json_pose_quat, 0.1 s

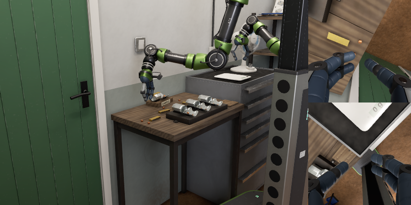R 409 -196 284, 0 0 -100, -52 -85 0, 39, tips 0 -29 145, 12 28 146, -12 28 146. L 389 546 148, 0 0 -100, -52 85 0, 16, tips 0 17 145, 12 -16 147, -12 -16 146. Base. Camera -891 1354 558, 80 -53 -28, -56 -83 -2
{"right": {"position": [0.409, -0.196, 0.284], "rotation": [0.001, -0.962, 0.272, 0.002], "gripper": 0.039, "thumb": [0.000, -0.029, 0.145], "index": [0.012, 0.028, 0.146], "middle": [-0.012, 0.028, 0.146]}, "left": {"position": [0.389, 0.546, 0.148], "rotation": [0.001, 0.271, -0.963, 0.000], "gripper": 0.016, "thumb": [0.000, 0.017, 0.145], "index": [0.012, -0.016, 0.147], "middle": [-0.012, -0.016, 0.146]}, "base": [0.000, 0.000, 0.000]}

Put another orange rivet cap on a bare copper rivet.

{"right": {"position": [0.409, -0.196, 0.285], "index": [0.012, 0.027, 0.147], "middle": [-0.012, 0.027, 0.146]}, "left": {"position": [0.389, 0.545, 0.129], "gripper": 0.017, "thumb": [0.000, 0.018, 0.145], "middle": [-0.012, -0.017, 0.147]}}
